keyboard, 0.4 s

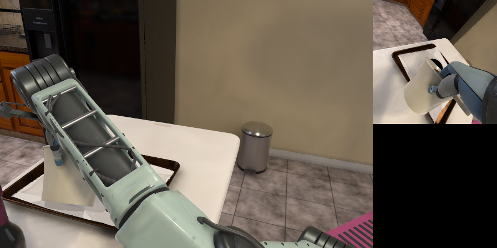R -262 364 566, -7 99 -14, -6 13 99, 0, tips 13 35 104, 16 46 105, 2 42 106, -10 45 101, -23 48 91. Camera 554, 1 43 90, 100 -3 0

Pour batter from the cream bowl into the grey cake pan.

-
